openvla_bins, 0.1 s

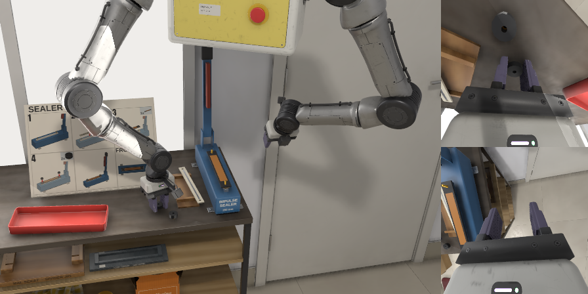R 182 -22 1700, -17 43 89, 97 -10 23, 53. L -196 181 1624, -2 87 49, -85 24 -47, 26. Base. Camera 979, 3 -87 -49

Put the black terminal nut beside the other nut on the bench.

128 128 128 128 128 128 143 128 129 129 128 128 128 44 128 128 128
